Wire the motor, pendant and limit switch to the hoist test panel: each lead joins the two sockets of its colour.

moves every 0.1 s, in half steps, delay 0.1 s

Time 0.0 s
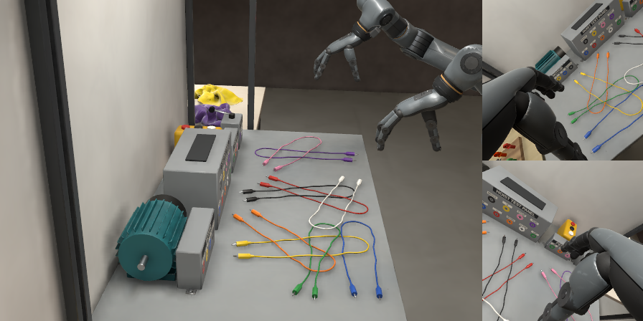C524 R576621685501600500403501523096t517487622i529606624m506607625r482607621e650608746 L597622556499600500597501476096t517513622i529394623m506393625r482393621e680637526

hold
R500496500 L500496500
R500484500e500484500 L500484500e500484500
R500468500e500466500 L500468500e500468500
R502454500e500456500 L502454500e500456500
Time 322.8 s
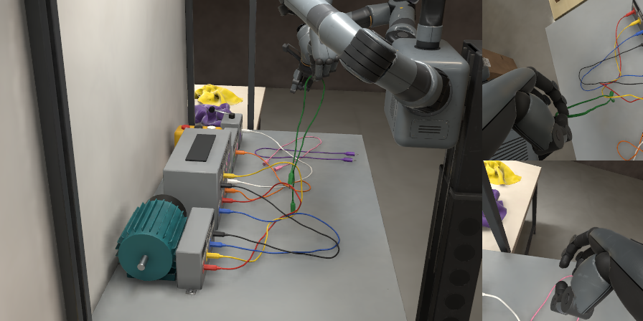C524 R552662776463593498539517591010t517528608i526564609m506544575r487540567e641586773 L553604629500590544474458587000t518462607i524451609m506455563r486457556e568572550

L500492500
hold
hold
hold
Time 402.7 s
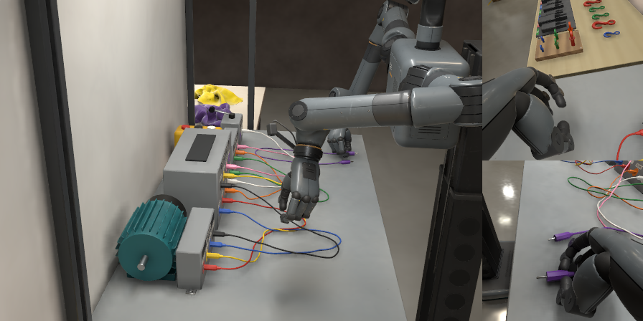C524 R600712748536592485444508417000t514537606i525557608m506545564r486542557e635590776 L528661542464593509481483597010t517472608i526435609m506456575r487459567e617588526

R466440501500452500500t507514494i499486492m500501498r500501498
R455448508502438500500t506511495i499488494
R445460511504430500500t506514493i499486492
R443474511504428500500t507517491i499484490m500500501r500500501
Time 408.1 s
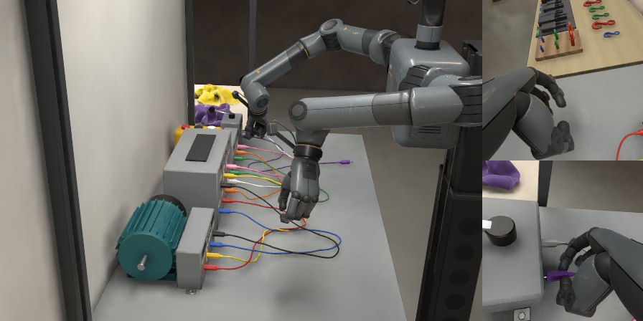C524 R511703763463593502557520580000t514537606i525557608m506546563r486543556e583606765 L528661542464593509481483597010t517472608i526435609m506456575r487459567e617588526

R490500499500516500500e479502486
R486500497500520500500t505513493i499487492m500499500e478504482
R484500498500518500500t506516491i499485490r500500501
R484502500500514500500t507518490i499483488m500500501
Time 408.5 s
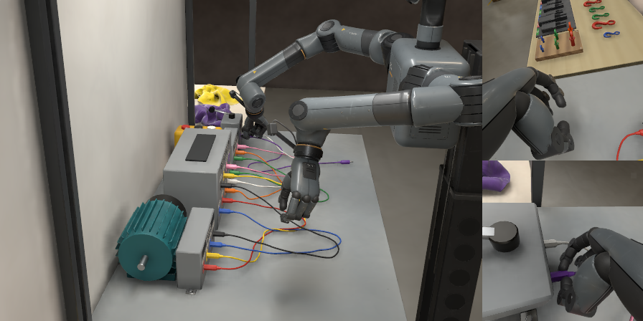C524 R509703763464593507567520572000t513537606i525557608m506545562r486543555e580607762 L528661542464593509481483597010t517472608i526435609m506456575r487459567e617588526

R480500500500508500500t508519489i499481487
R478500500t509521488i499479485
R480500500
R480500500t510519489
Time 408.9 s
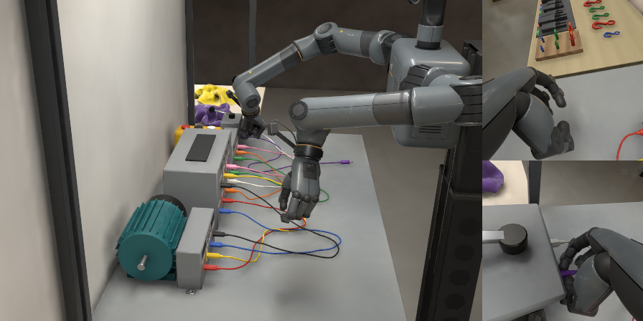C524 R507703764465593509569520569000t511539605i525557608m506545563r486543556e578608761 L528661542464593509481483597010t517472608i526435609m506456575r487459567e617588526

R478500500
R478502500
Rt511519490i498478485
hold
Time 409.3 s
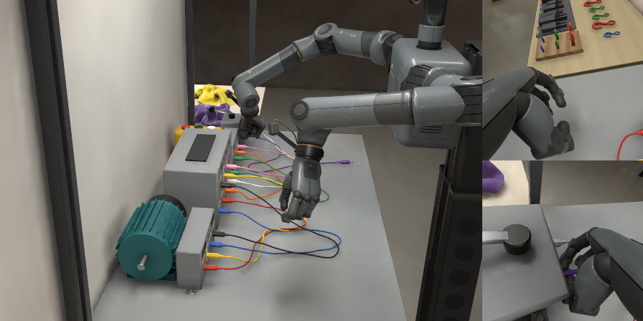C524 R507703764465593509570520569000t509541604i525557608m506545563r486543556e577609760 L528661542463593509481483597010t517472608i526435609m506456575r487459567e616588526

hold
R490502499500490500500
R498502500500480500500
R502502500500480500500
R504502500500484500500
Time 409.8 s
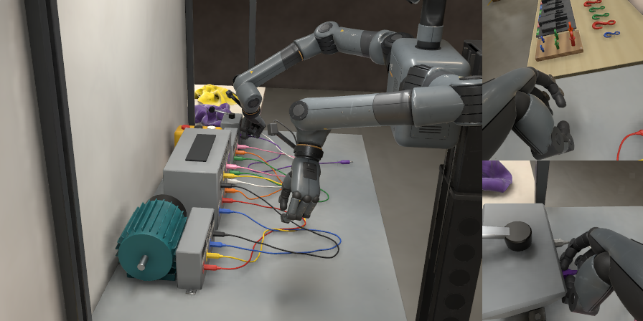C524 R507703764463593506563520575000t510541605i525557609m506545563r486543556e579607762 L528661542464593509481483597010t517472608i526435609m506456575r487459567e617588526

R504502498498490500500
R502502498t511520488i498477483 L498500500
R502502500500498498500
hold
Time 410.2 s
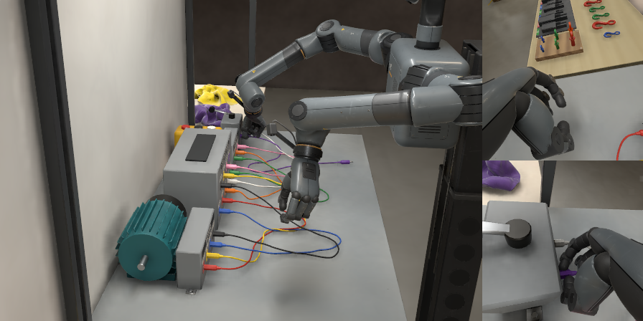C524 R507703764463593504559521578000t510540605i525557609m506545563r486543556e580606763 L528661542464593509480483597010t517472608i526435609m506456575r487459567e617588526

hold
Rt509516491i499482488 L500500502500502500500
Rt503506498i499493497
Rt500499500i500500501
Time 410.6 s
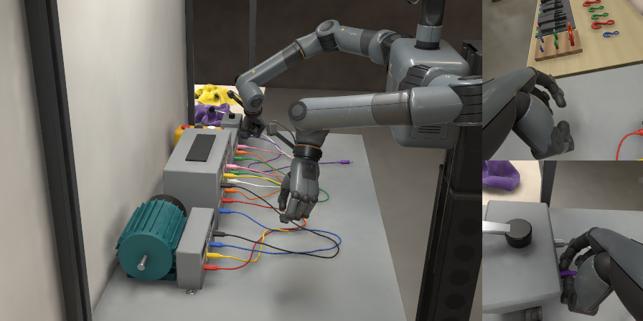C524 R507703764464593504560520578000t510540605i525557609m506545563r486543556e580606763 L527661543464593509481483597010t517472608i526435609m506456575r487459567e617588526

Rt500499500i500501500
Rt500499499i500502499 L500500498
Rt500499499i500502499
Rt502494501i501505499m500499502r500499502
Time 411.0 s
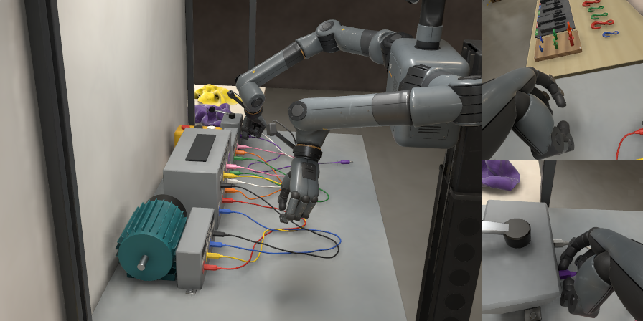C524 R508703764464593504559520578000t509537605i525559609m506545563r486543556e580606763 L527661542464593510481483597010t517472608i526435609m506456575r487459567e617588526

R500500498t505491503i501507500m500499506r500498505 L502498500
Rt507491502i500505500m500498507r500497506
Rt505495501m500499507r500498507 L502500500
Rt503499500m500500506r500499505
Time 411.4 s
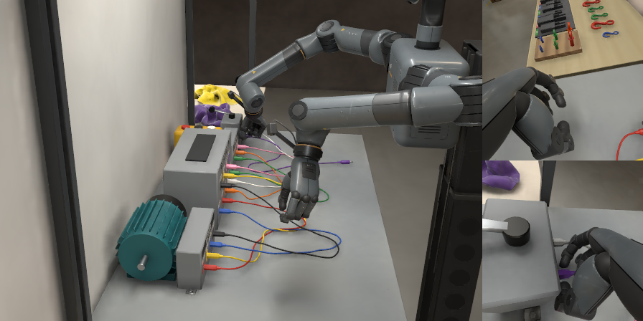C524 R508703763464593504559520578010t515528607i526565609m506543570r487540563e580606763 L528661542464593510482483597010t517472608i526435609m506456575r487459567e617588526

Ri500499500r500500504
R506496499t501500500m500500503
R526486498
R546474496m500500501
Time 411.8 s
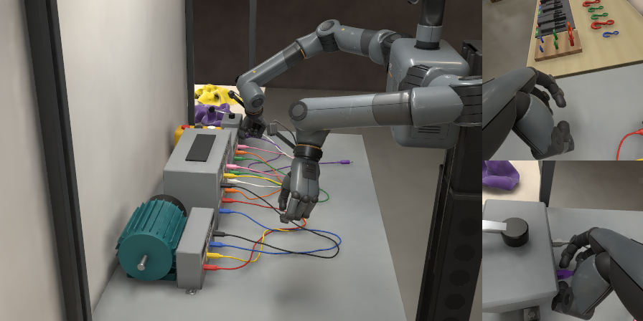C524 R510702763464593504559520578009t517528607i526564609m506543574r487540566e582605764 L527661542464593510481483597010t517472608i526435609m506456575r487459567e617588526

R570462495500510500500
R585456490500524500500
R581464482502542500500
R570478477504558498500
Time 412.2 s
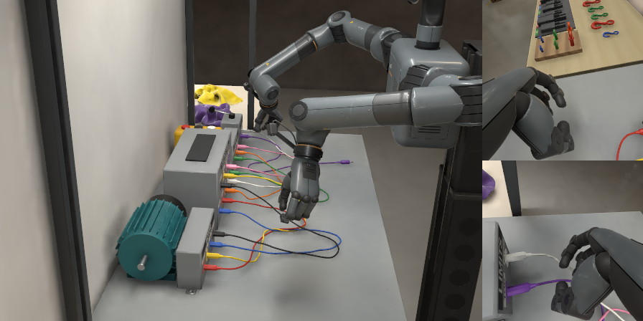C524 R524694762464593508568520570009t517528607i526564609m506544575r487540566e590599769 L528661542464593510481483597010t517472608i526435609m506456575r487459567e617588526

R560490474504566496500
R554498473502568496500
R549500471502570498500
R550500473502570498500e496508498
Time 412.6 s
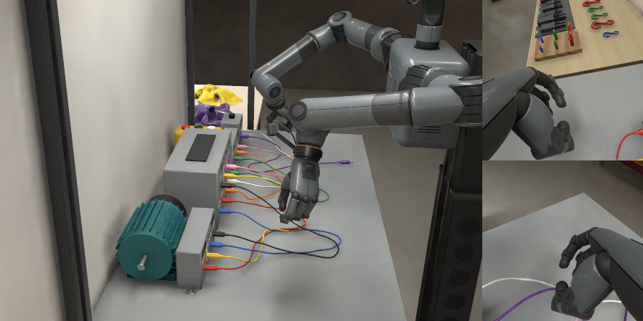C524 R538692757474593526594518531009t517528607i526564609m506544575r487540566e591600769 L527661542464593510481483597010t517472608i526435609m506456575r487459567e617588526

R548502471502568496500e496510498
R544504472502568496500e502510502
R540506472500568496500
R540506474500568496500
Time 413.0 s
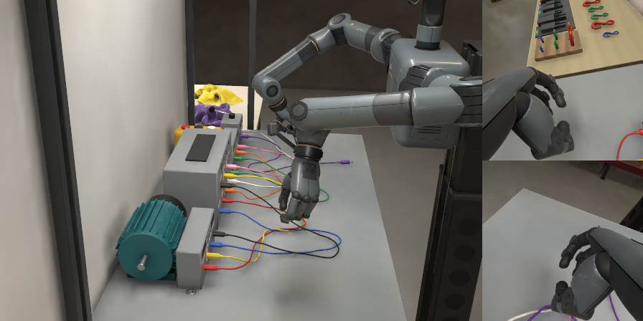C524 R548693751492593537597516481009t517528607i526564609m506544575r487540566e591602770 L528661542464593510481483597010t517472608i526435609m506456575r487459567e617588526

R542506476500568496500
R540504476500568498500
R540504476498568498500
R542506476498566498500
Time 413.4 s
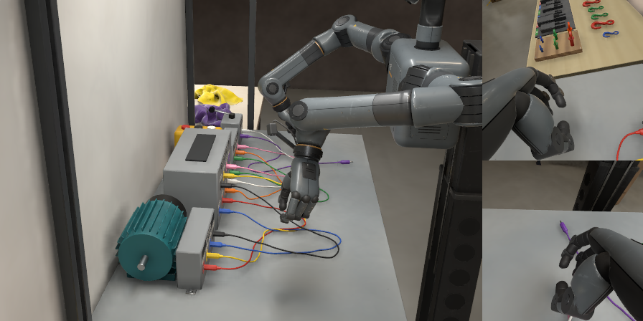C524 R558694745514593535575514435009t517528607i526564609m506544575r487540566e596603772 L528661542464593510481483597010t517472608i526435609m506456575r487459567e617588526

R542508476498568496500
R542508476498568496500
R544508476498568498500
R548510475496566500500
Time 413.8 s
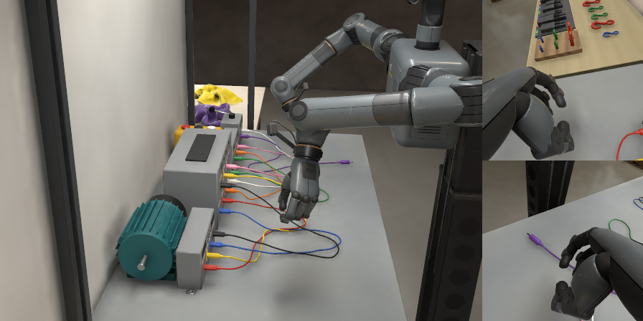C524 R567695739532592522533511406009t517528607i526564609m506544575r487540566e606602776 L528661542464593510481483597010t517472608i526435609m506456575r487459567e617588526

R552512473496566500500
R554512473496566498500
R556516473496560500500
R554518473498552500500
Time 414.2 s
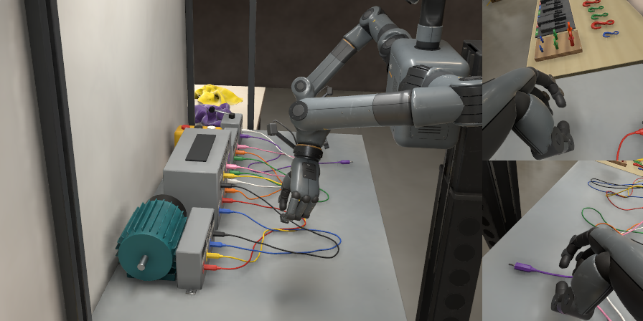C524 R580698732539592500479509403009t517528607i526564609m506544575r487540566e624595777 L528661542464593510481483597010t517472608i526435609m506456575r487459567e617588526

R546516476498532500500
R534512481
R517506488
R504502498500500500500
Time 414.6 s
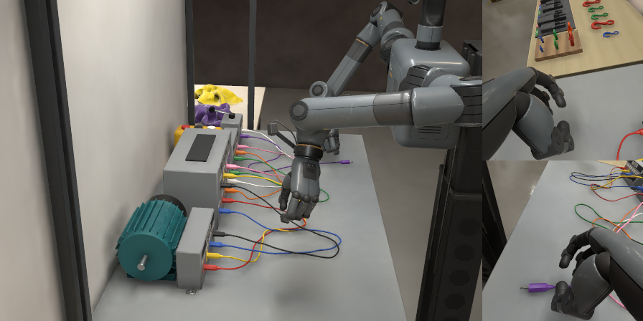C524 R588701728538592494465508407009t517528607i526564609m506544575r487540566e630592777 L528661542464593510481483597010t517472608i526435609m506456575r487459567e617588526

hold
hold
R514516501
R526532502
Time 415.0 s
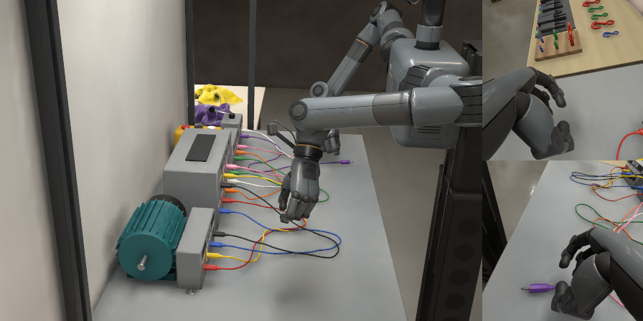C524 R589702728539592494465508407009t517528607i526564609m506544575r487540566e630592777 L528661542464593510481483597010t517472608i526435609m506456575r487459567e617588526

R526540502
R518538502500498500500
R510532501
R504526500
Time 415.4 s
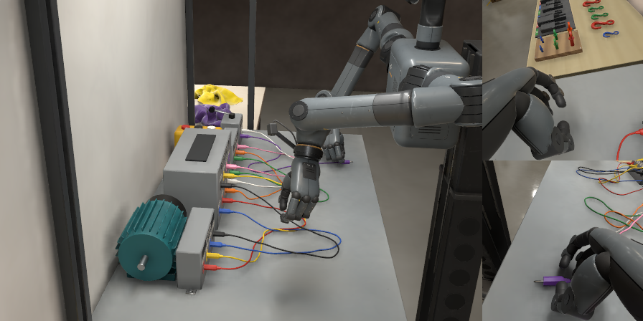C524 R593710728539592494466508406009t517528607i526564609m506544575r487540566e628596778 L528661542464593510481483597010t517472608i526435609m506456575r487459567e617588526

R500518500500500502500
R500512500
hold
Ri500501501
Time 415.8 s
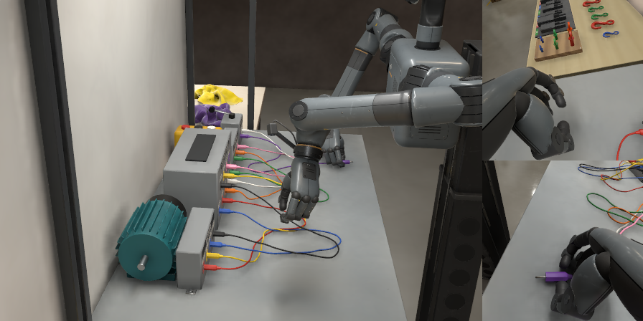C524 R593713728538592494466508406009t517528607i526564608m506544575r487540566e627598778 L528661542464593510481483597010t517472608i526435609m506456575r487459567e617588526

Rt500500501
hold
Rt500502501i500498501
Rt500504501i500496501
hold
Ri500495500
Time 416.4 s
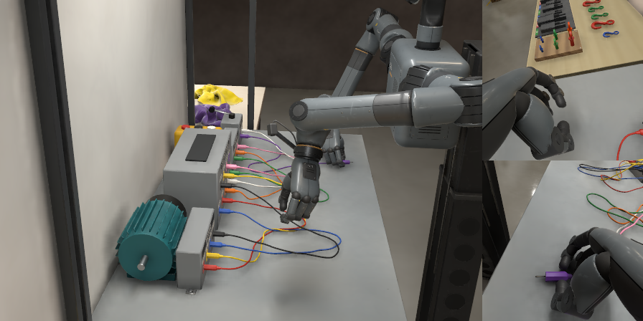C524 R593713728538592494466508406006t518530607i525562609m506544575r487540566e627598778 L528661542464593510481483597010t517472608i526435609m506456575r487459567e617588526

R500506502t499502500i499495500
hold
Rt499498500i500499500
Rt500508497i499491496m500500498r500500499
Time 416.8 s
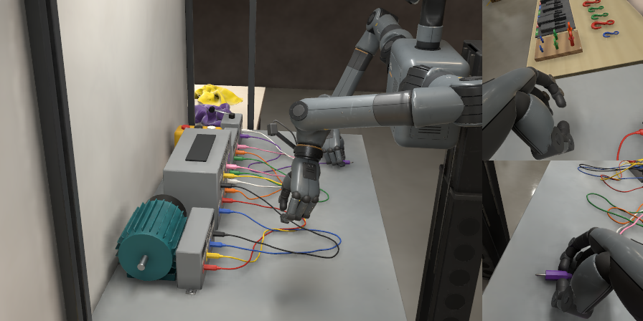C524 R593713728538592494466508406003t518531607i525558609m506544575r487540566e627598778 L528661542464593510481483597010t517472608i526435609m506456575r487459567e617588526

Rt502517492i499484490m500500497r500500497
Rt503524488i498479485
Rm500500497r500500497
Rt504523488m500500497r500500497
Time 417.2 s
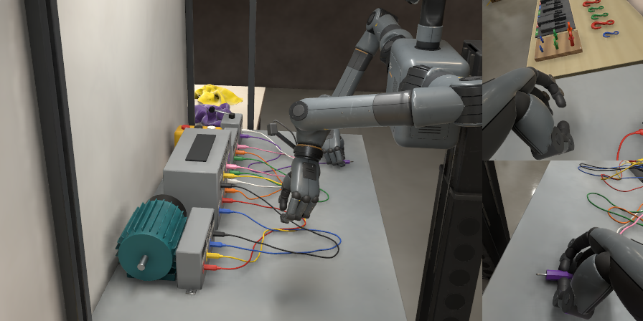C524 R593713728538592494466508406000t517533606i525555607m506544572r487541564e627598778 L528661542464593510481483597010t517472608i526435609m506456575r487459567e617588526

Ri499480486m500500497
Rm500500497r500500497
Rm500500497r500500497 L498500500
R498500500
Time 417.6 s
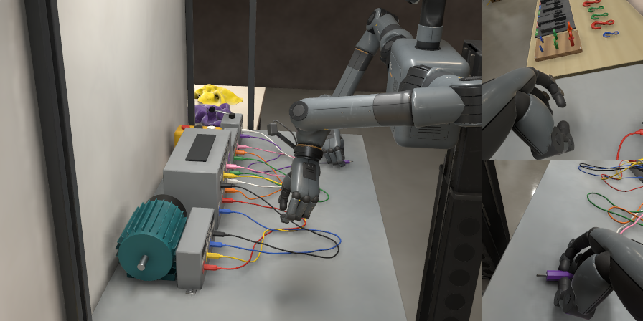C524 R593713728538592494466508406000t516534606i525555607m506544568r487541560e627598778 L528661542464593510481483597010t517472608i526435609m506456575r487459567e617588526

R498484500t505523488m500500497r500501497
R496460496500496500500
R487434485500480500500t506520490i499481488m500500497r500501498
R477420474500460500500t506515493i499485491m500500497r500501498
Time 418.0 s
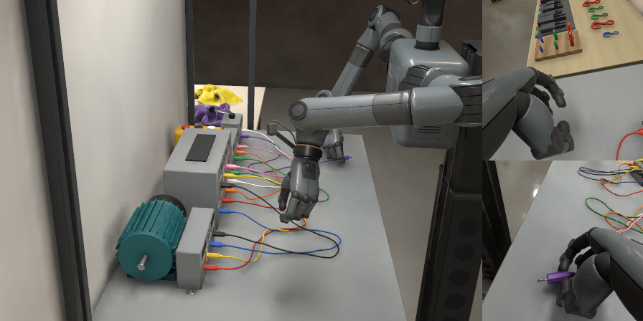C524 R593707727538592495469508405000t513535606i525555608m506544565r487542557e628595777 L527661542464593509481483597010t517472608i526435609m506456575r487459567e617588526

R469420467502446500500t507516493i499484490m500501498r500501499
R462426463504438500500t507519490i499482487e450508501
R458438460504432500500t507521488i498480485r500501500
R454448456504432500500t507524486i498478483
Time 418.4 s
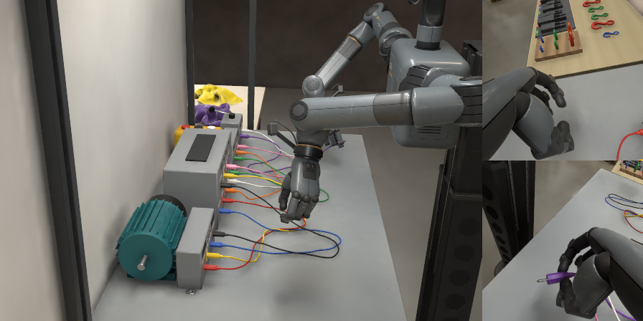C524 R584689720534593515516510402000t513535606i525554608m506545563r486543556e619595777 L528661542464593509481483597010t517472608i526435609m506456575r487459567e617588526

R453462450502434500500t508523487
R451470448502432502500t508521489i498481486
R451480448502432504500t509518491i499483488
R451488448500432504500t508514494i499486491e389526450
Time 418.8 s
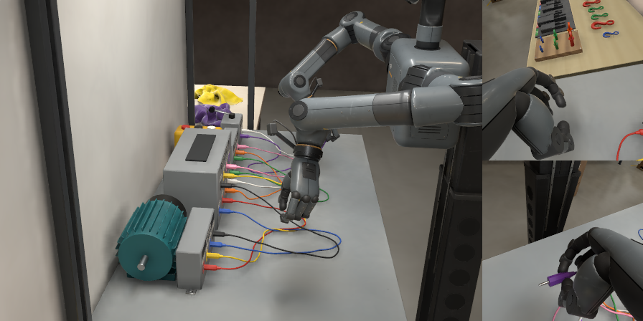C524 R573682710520593531562512423000t512535606i525554608m506545563r486543556e597602772 L528661542464593509481483597010t517472608i526435609m506456575r487459567e617588526

R453494450500432502500t507510496i499489494m500501499r500500499e394516442
R453496452500430502500m500501500e404518437
R453500452500432504500t507514494i499487492r500500501e415514432
R451500452500432504500t506514494r500500501
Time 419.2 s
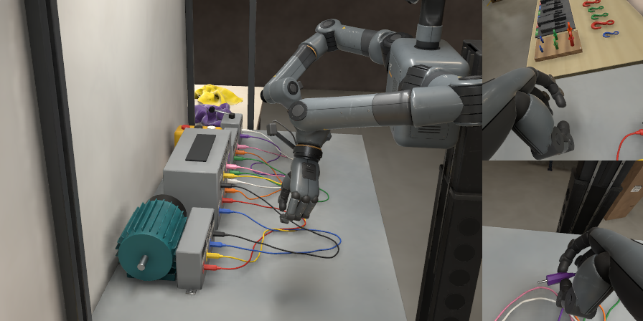C524 R564681701503593537590513459000t513534607i525554609m506546562r486543555e580605763 L527661542464593509481483597010t517472608i526435609m506456575r487459567e617588526

R451500452500432504500t506513494i499488492
R453502452498432504500
R451502452498432504500m500499500
R449500455498434504500
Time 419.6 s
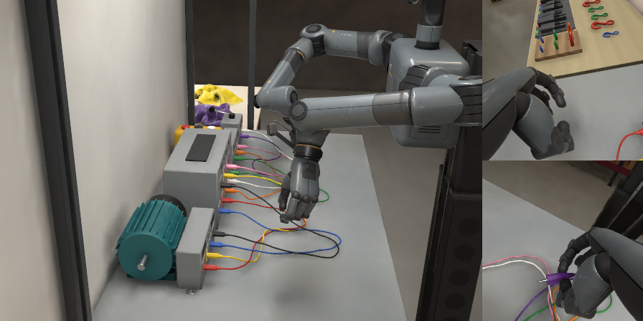C524 R552682690482593533598516509000t514534607i525554609m506546563r486543556e565607747 L527661542464593509481483597010t517472608i526435609m506456575r487459567e617588526

R445500453496434502500t506514493i499487491
R441502453496434502500
R434504456498434502500
R426504459496434502500t506517492i499485490
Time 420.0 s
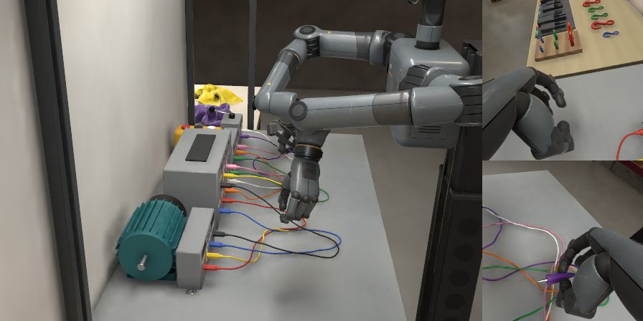C524 R539682679468593518582518555000t514534607i525554609m506545563r486543556e558605733 L528661542464593509481483597010t517472608i526435609m506456575r487459567e617588526

R415506468496438502500t507519490i499483487
R406510483496448502500t507521488i499481485
R407514495498468502500t508523487i499479484
R420514504t508524486i498479483
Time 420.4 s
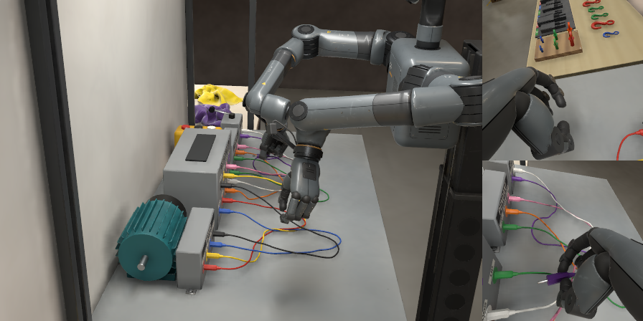C524 R520684673463593501552519583000t513535606i525554609m506545563r486543556e555603724 L528661542464593510481483597010t517472608i526435609m506456575r487459567e617588526

R440514506
R462512506498500500500
R482506504t510521488i499480484
Rt510517491i499483488r500500499
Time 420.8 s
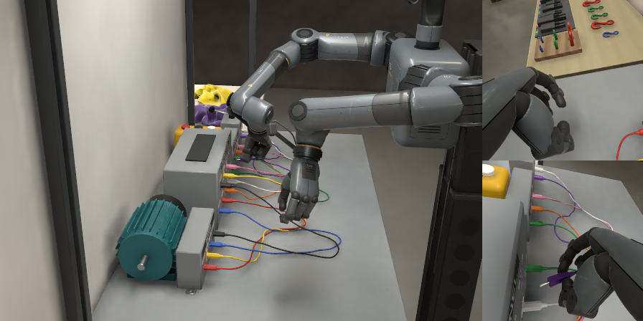C524 R508687673463593500551520584000t511536606i525554608m506545563r486543556e553605720 L527661542464593510481483597010t517472608i526435609m506456575r487459567e617588526

Rt509513494i499487491m500501499r500501498
R500500500t508510496i499489494r500500499
hold
Ri499489493m500500501r500500501
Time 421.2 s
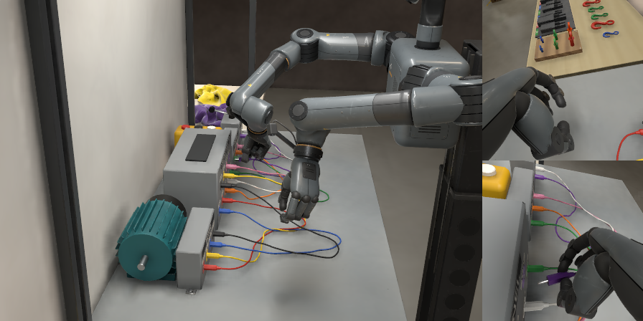C524 R508687673463593500550520584000t513534607i525555609m506546562r486543555e554605720 L528661542464593510481483597010t517472608i526435609m506456575r487459567e617588526

hold
hold
hold
R496500502500510500500
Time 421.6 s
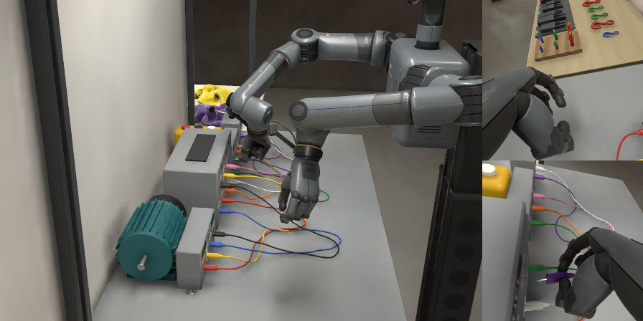C524 R508687673463593500551520584000t514534607i525555609m506546563r486544556e553605720 L528661542464593510481483597010t517472608i526435609m506456575r487459567e617588526

R490500503500520498500
R486500503500520498500
R484500504500512498500
R486498503500506500500
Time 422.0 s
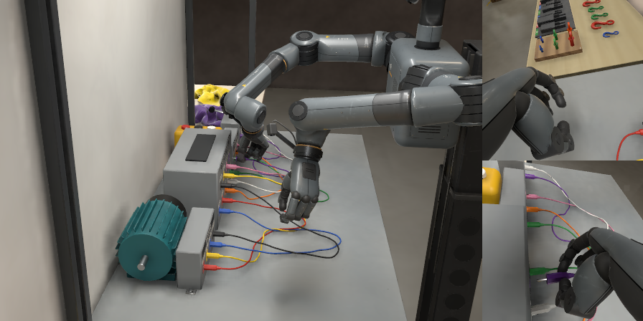C524 R505687674464593504561519577000t514534607i525555609m506546563r486544556e553607717 L527661542464593510481483597010t517472608i526435609m506456575r487459567e617588526

R490498501
R490500501
R492500501
R494500501
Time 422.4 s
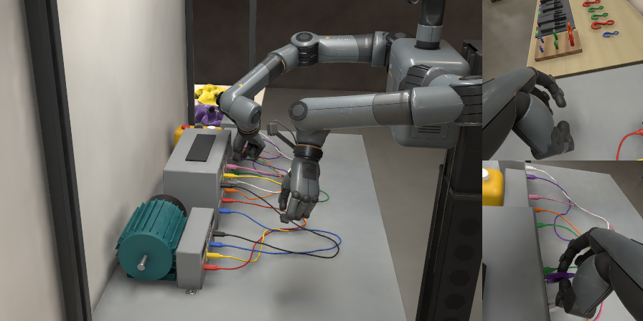C524 R503687674464593505562520576000t514534607i525555609m506546563r486544556e553607716 L528661542464593510481483597010t517472608i526435609m506456575r487459567e617588526

Rt505513494i499488492r500499500
Rt506515492i499485490
Rt506518491i499483488
Rt507521488i499481485
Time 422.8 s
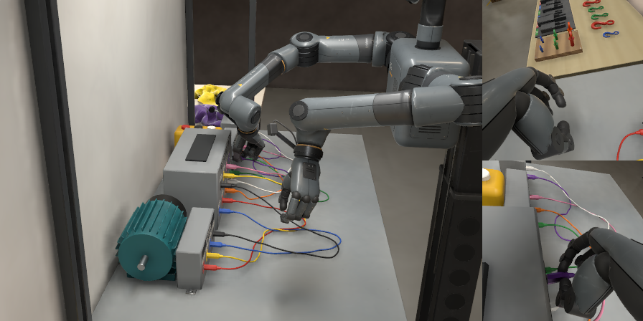C524 R503687674464593505562520576000t514534607i525555609m506546563r486543556e553607716 L528661542464593510481483597010t517472608i526435609m506456575r487459567e617588526

R494500501500508500500t507523487i498479484
R488500499500516500500t508523486i498478483
R484500498500520500500
R484500498500520500500t510521488
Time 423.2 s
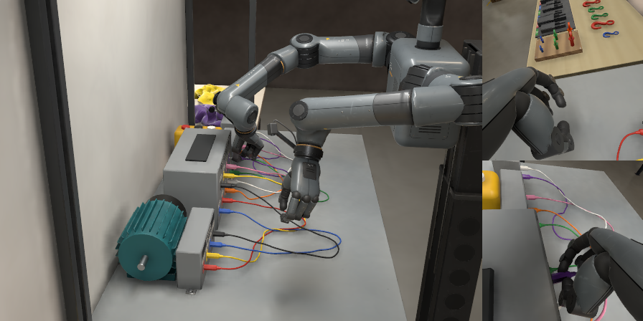C524 R502686674465593508569520570000t510537605i525554608m506546563r486543556e553609713 L528661542464593510482483597010t517472608i526435609m506456575r487459567e617588526

R484500500500514500500
R484500502500508500500
R480500502
R476502502
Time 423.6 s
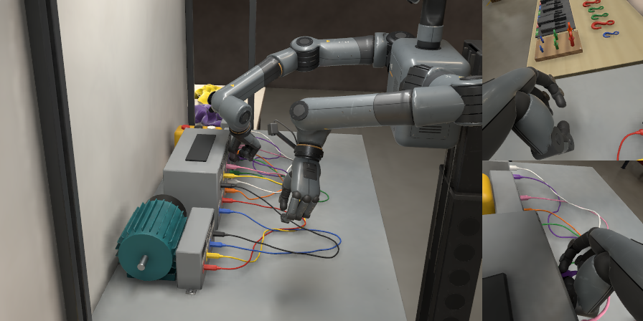C524 R500686674466593511574519565000t510538605i525555609m506546563r486543556e552610711 L528661542464593510482483597010t517472608i526435609m506456575r487459567e617588526

R474502502
R472504503
R474504502t512519489i498476482
hold
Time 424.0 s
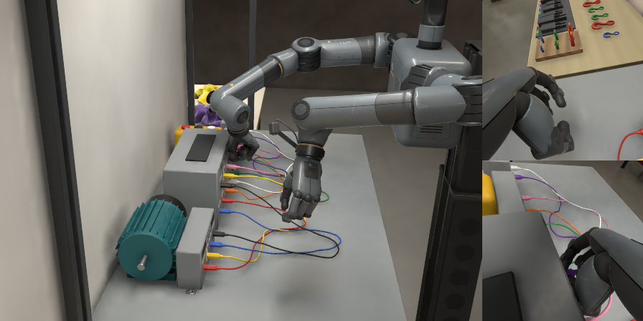C524 R499686674466593511574519565000t508541603i525555609m506546563r486543556e552610709 L529660542463593510482483597010t517472608i526435609m506456575r487459567e617588526

hold
R478504502
hold
hold
